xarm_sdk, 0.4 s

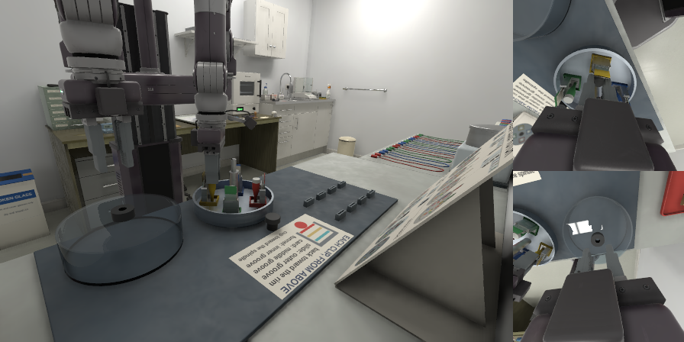R 383 -273 1002, 0 0 -100, 0 -100 0, 28. L 351 -55 910, 0 -1 -100, -70 71 -1, 17. Base. Camera 815 -388 1129, -65 68 -34, 72 70 3
right.set_servo_cartesian([383.3, -272.5, 1001.8, 179.9, 0.1, -0.2])
right.set_gripper_position(255)
left.set_servo_cartesian([351.0, -54.9, 909.7, -179.7, -0.3, -135.5])
left.set_gripper_position(155)
base.move(0.0, 0.0, 0.0)

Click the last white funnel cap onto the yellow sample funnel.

right.set_servo_cartesian([385.4, -273.3, 1000.9, 179.9, 0.2, -0.2])
left.set_servo_cartesian([350.7, -53.5, 914.1, -180.1, -0.2, -135.6])
left.set_gripper_position(93)
base.move(-0.1, 0.2, 0.0)
